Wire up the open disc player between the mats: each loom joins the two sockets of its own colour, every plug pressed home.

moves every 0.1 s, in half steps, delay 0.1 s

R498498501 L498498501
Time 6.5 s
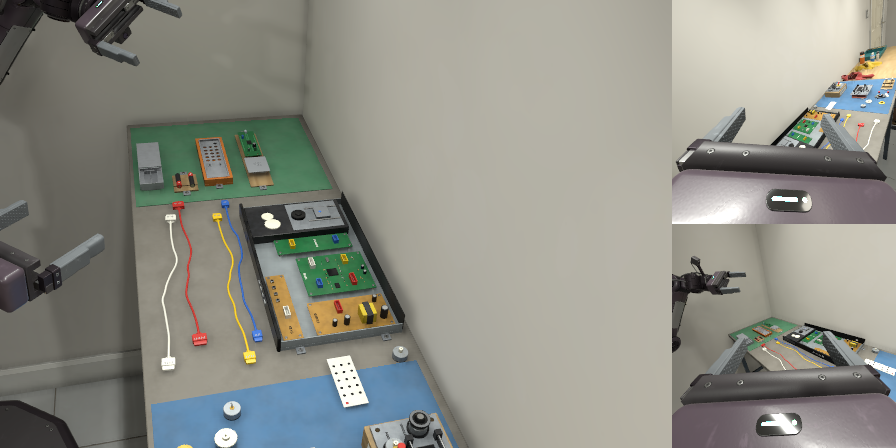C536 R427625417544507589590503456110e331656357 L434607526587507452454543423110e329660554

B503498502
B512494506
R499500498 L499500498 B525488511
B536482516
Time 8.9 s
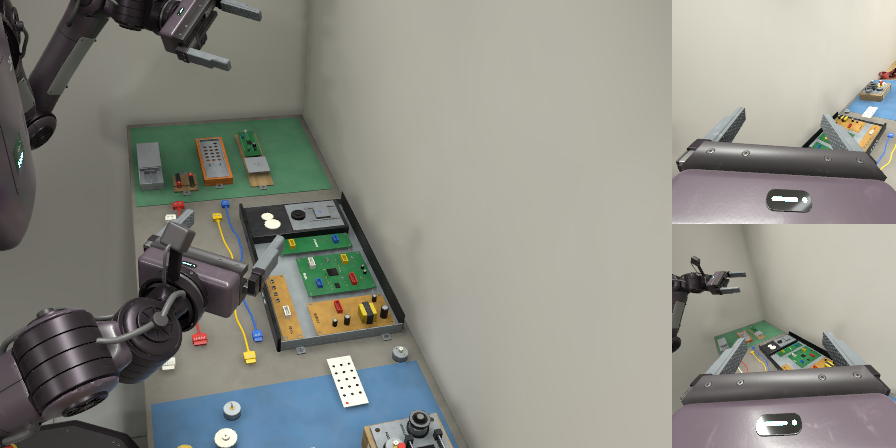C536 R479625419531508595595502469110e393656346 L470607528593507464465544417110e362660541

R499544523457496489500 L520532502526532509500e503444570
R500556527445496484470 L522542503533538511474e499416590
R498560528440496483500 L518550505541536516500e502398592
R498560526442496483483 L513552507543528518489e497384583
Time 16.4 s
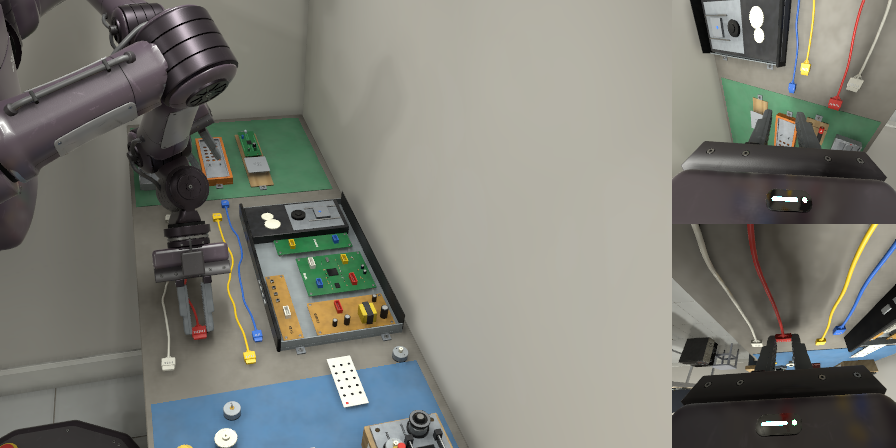C536 R462687435518580443596500530021e464574429 L452668528540589521414544475033e386594574

R497498499509500503500 L492506494507498508500e540470487
R498498501514500504500 L489510493510498512500e556460478
R498496501525500507500 L483516486517496522500e603434446
R498494501537500509500 L477522482524492528500e631422417
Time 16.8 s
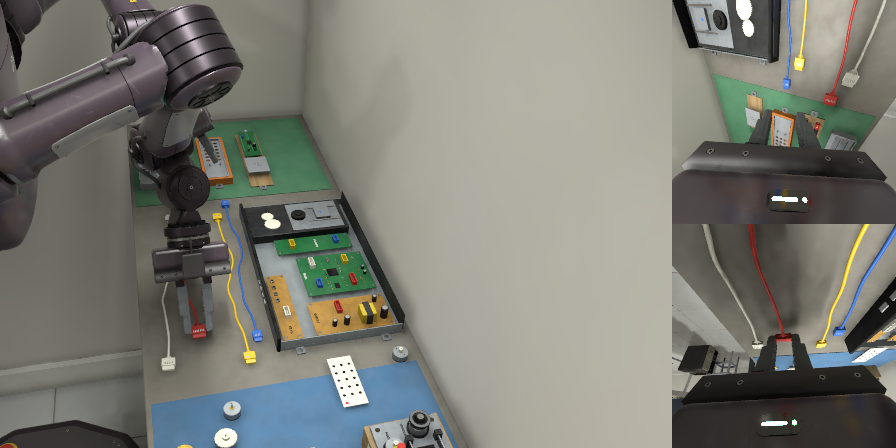C536 R462686435515585450595500530021e466571423 L450670528533590527411540477033e396585571

R498494501542500514500 L475526481529492533500e633432391
R497490503545500515500 L471526480532492536500e625456372
R494488506540500513500 L467526481533492538500e611482362
R494490506530500509500 L466528479533492538500e594504361
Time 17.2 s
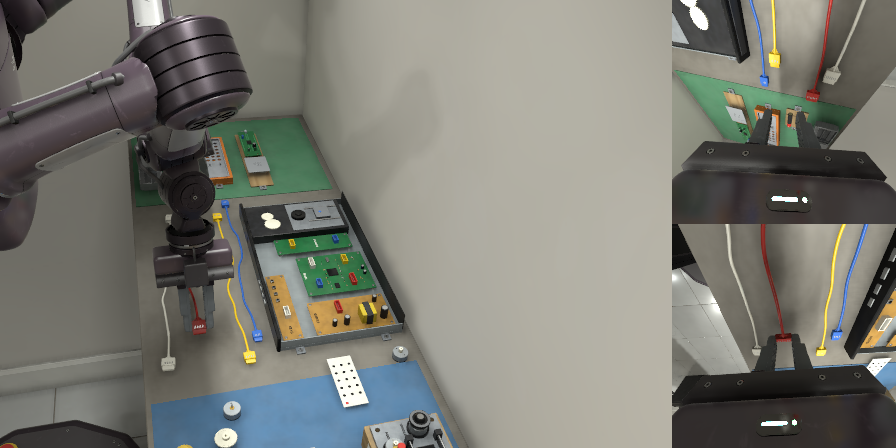C536 R462685436507597478595500530021e471566399 L445676525509588547405522478033e425571547

R495494506521500506500 L471524482527492533500e570516377
R497496503511500503500 L478516484521494525500e544520408
R499498503504500501500 L484510490514498517500e526514435
L490506495507500510500e513506460
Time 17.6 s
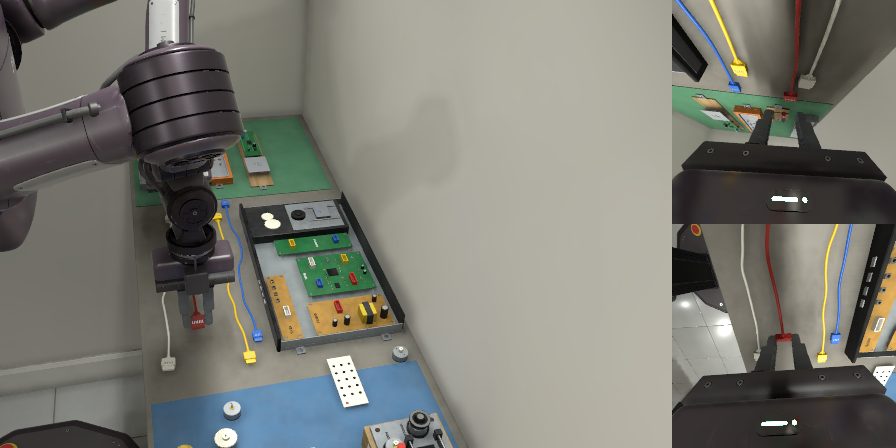C536 R462683437502600495595500530021e471566385 L439681520486575564403504474033e440573522

L496502499e505502477
hold
hold
L497500499500498500500
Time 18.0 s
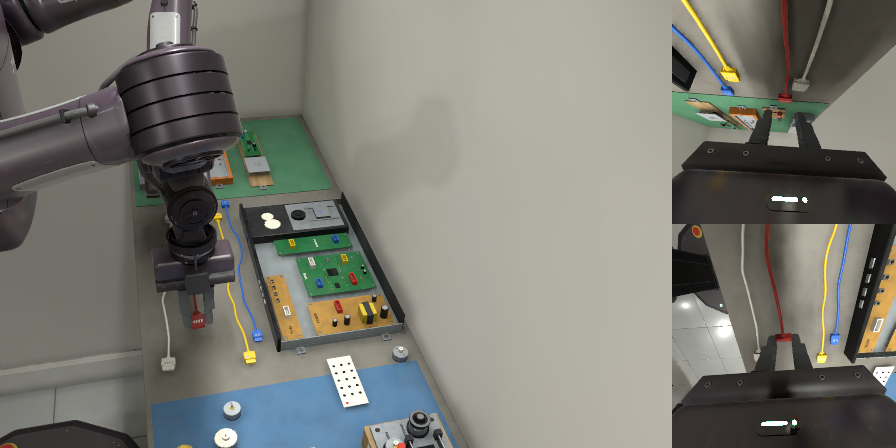C536 R462683437502600495595500530021e471566385 L438682520482572567403500475033e442573516

hold
hold
hold
R496498501 L497500503
R497498503 L497500505
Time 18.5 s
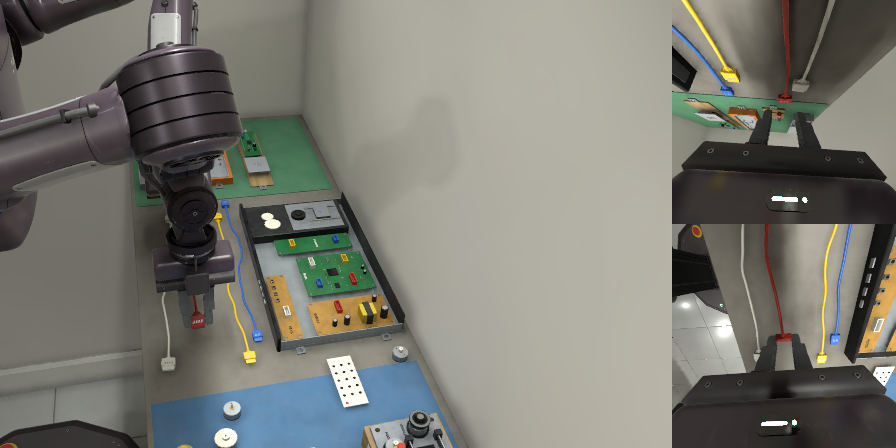C536 R462683437502600495595500530021e471566385 L438682520482572567404500474033e442574516

L497500503
hold
hold
hold
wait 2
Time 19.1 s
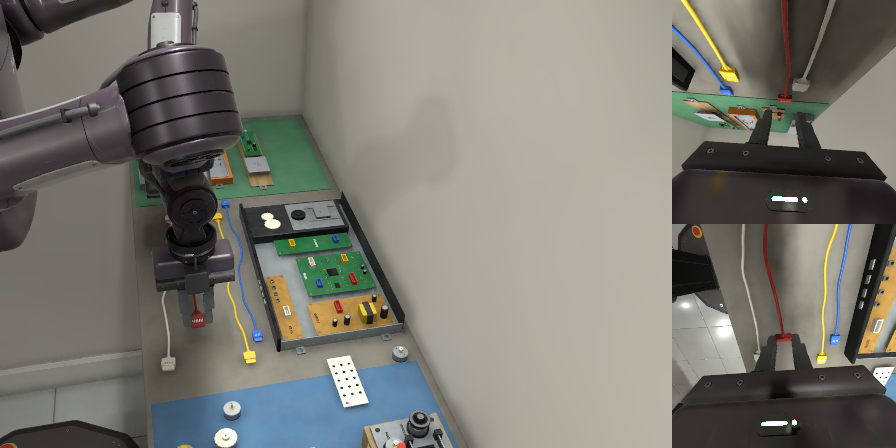C536 R462683437502600495595500530021e471566385 L438682520482572567404500474033e442574516

L496516508e503502491
L494530514e506504479
L494530514e506506479
L494524508e505506484
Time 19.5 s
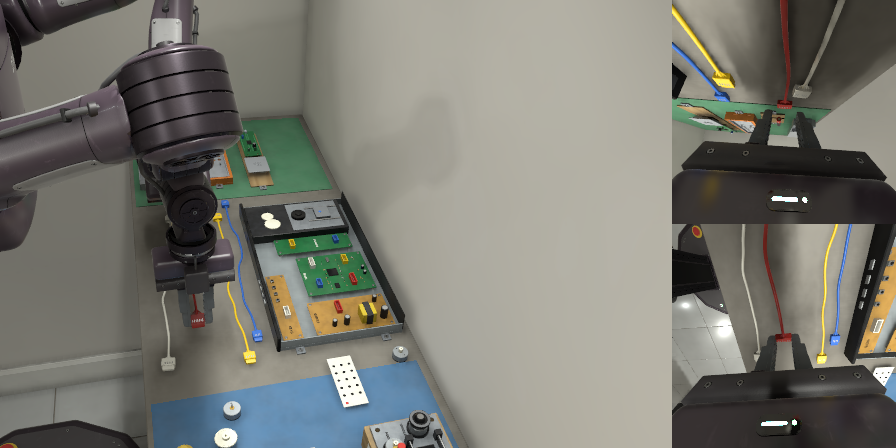C536 R462683437502600495595500530021e471566385 L437686522482572567404500474033e442574514

L495518506e504504486
L499512503e503502489
L498506501e501500491
hold
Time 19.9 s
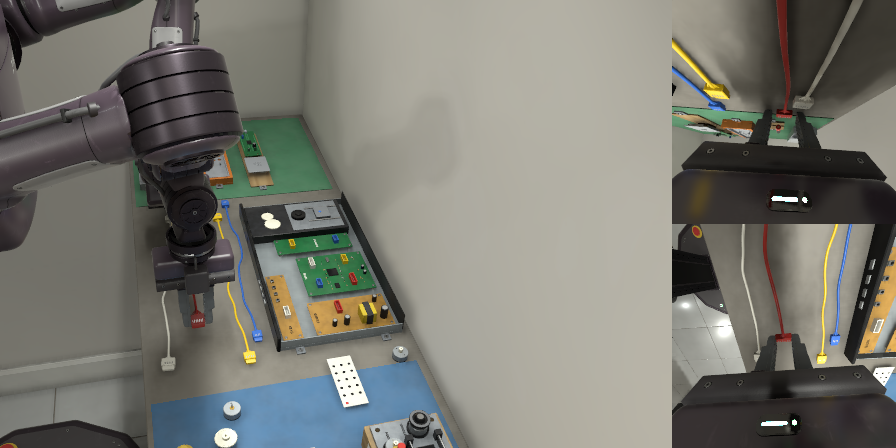C536 R462683437502600495595500530021e471566385 L437690523482572567404500474033e443575511

hold
L498502501500498500466
hold
hold
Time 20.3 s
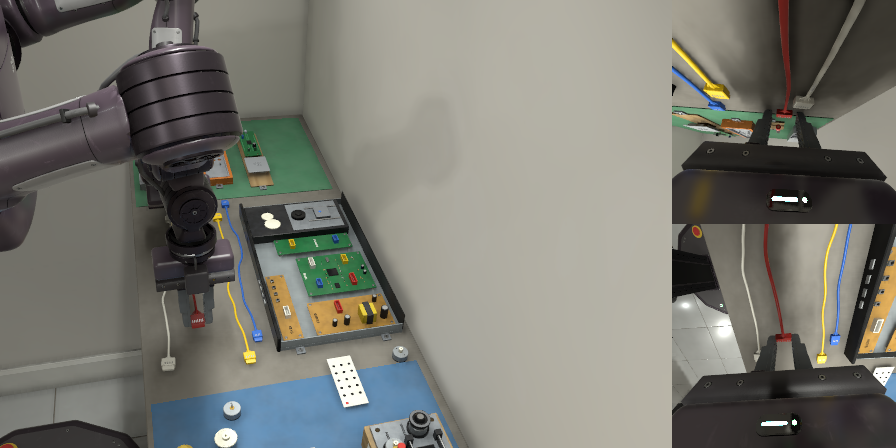C536 R462683437502600495595500530021e471566385 L437690523481571567404500473033e443575510

L497502499497500499500
hold
hold
hold
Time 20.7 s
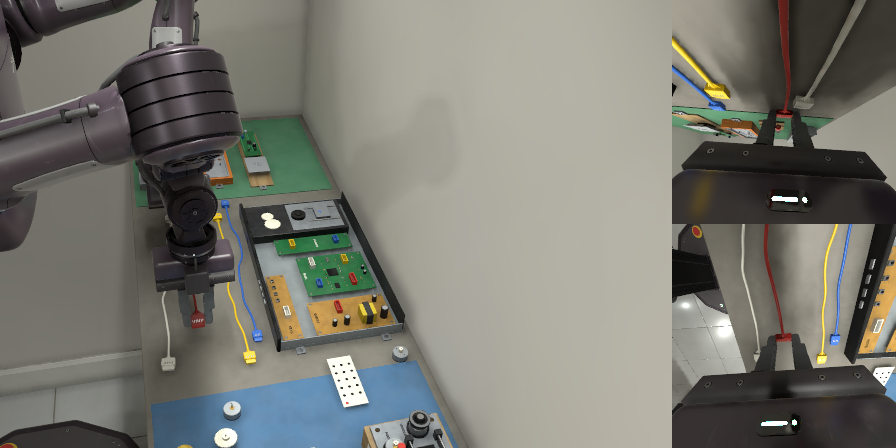C536 R462683437502600495595500530021e471566385 L437690523481572567404500473021e443575510

hold
L500484500499498498500
L503468497496494493500
L512454492488484481500
L523448486481474468500
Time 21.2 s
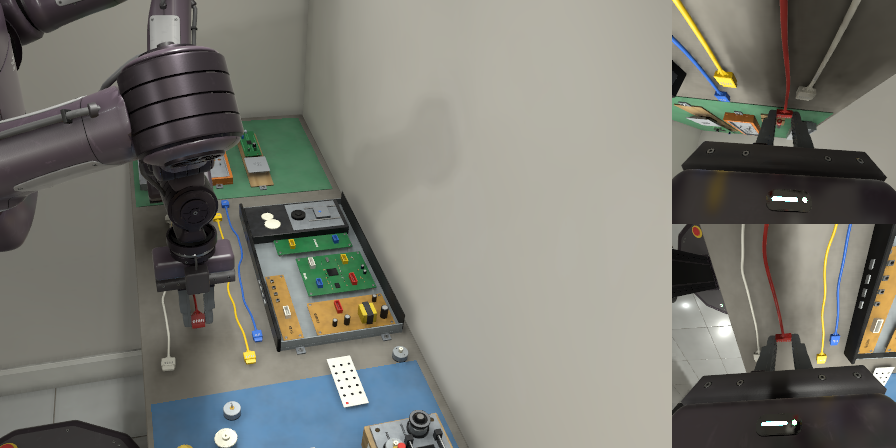C536 R462683437502600495595500530021e471566385 L438685523482574564405503470021e442571512

L529444485479468460500
R500496500502504499500 L531446484479468460500
R511478503511518494500 L534448481477468461500
R524460503520534490500 L539452477477468461500
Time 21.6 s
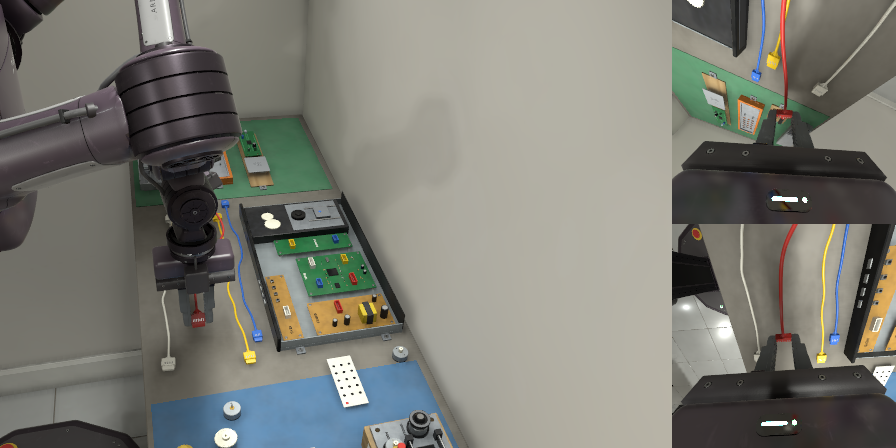C536 R462683437502600496596499527021e471566384 L445674519492587548419522446021e431558527

R530450503524542488500e484508417 L543460472479468460500
R532448500525546488500e483522413 L550468465479468460500
R537452499525546486500e483530419 L561480455479468460500
R541460497525546486500e481526433 L570490450479468460500
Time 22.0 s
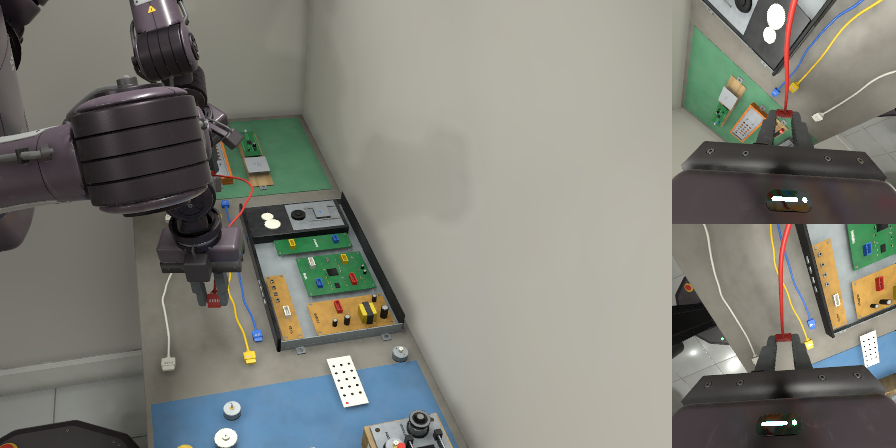C536 R469672438513598512599488493021e467567367 L456666512510594533443532424021e420553538

R544468492525546486500e479524440 L574494447477468461500
R545474490525546486500e478520450 L574496447477468461500
R546482487523544486500 L572496448479468460500
R548488485525544486500 L572494448479468460500
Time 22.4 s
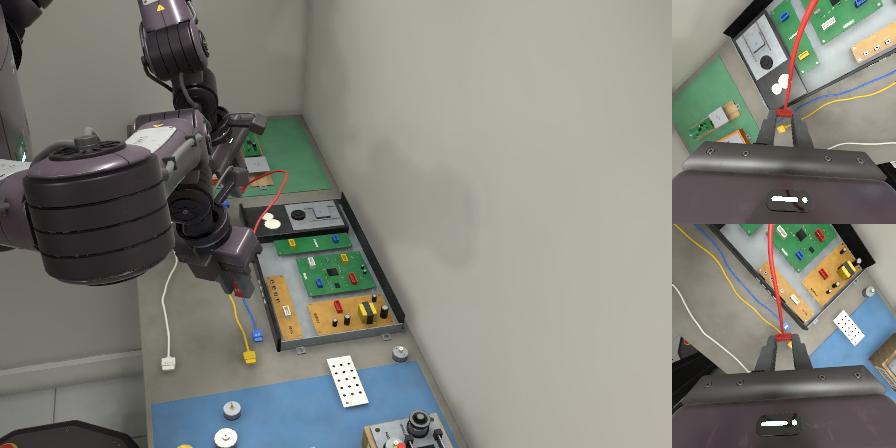C536 R479666436529593523589483457021e462572353 L472665501531593522474531408021e422556538

R549492482525546486500 L572494448477468459500
R550492480525546486500e487542464 L572496450477468459500e534520468
R552492479525546486500 L574504449480470462500
R553494477525546486500 L575518451483474466500
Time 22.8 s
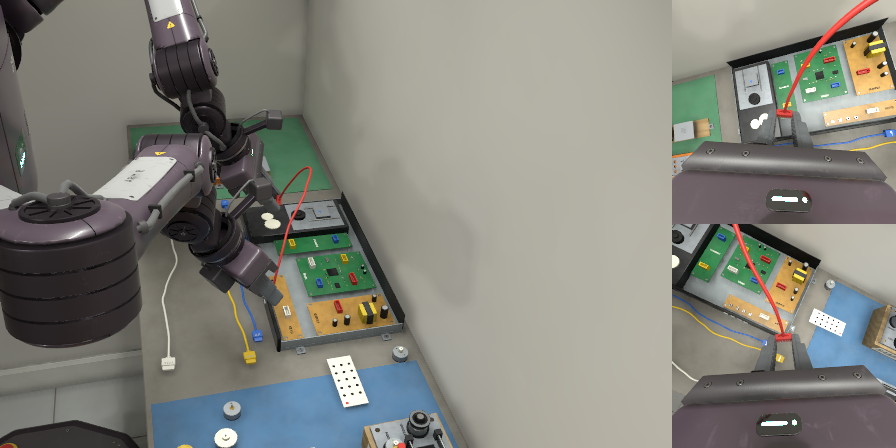C536 R491664432547584526566486426021e458579344 L489664489552583518506517402021e429560533

R559494475525544486500 L577540451484478469500
R566494475523542486500 L577558451486482477500
R564496476517534488500 L563556459491488484500
R555498481512526492500 L544542473494492487500
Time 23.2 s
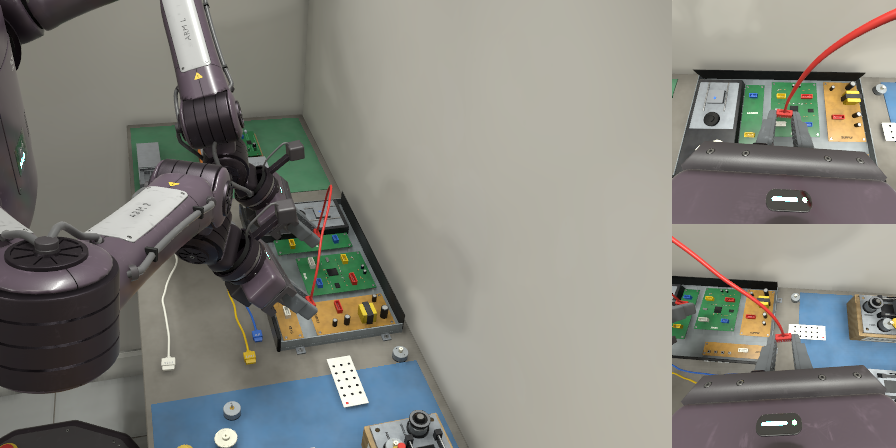C536 R505663426563574522537496407021e455585340 L506674478565574519523504403021e440572520

R536498489509516495500 L525526486497494490500
R518498496505508496500 L510512493499496496500
R506498498 L503504497
hold
